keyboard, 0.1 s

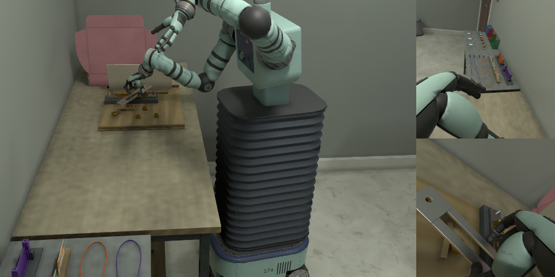R -304 789 1926, 0 100 -1, -91 0 41, 21, tips 14 15 91, 14 61 92, 5 38 53. L -151 402 1439, -78 63 -4, -24 -24 94, 81, tips 13 10 103, 18 -89 104, 3 -89 105. Base. Camera 860, 1 46 89, 100 -2 0

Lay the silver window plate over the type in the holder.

R> a3 r1 w8 e6 x15
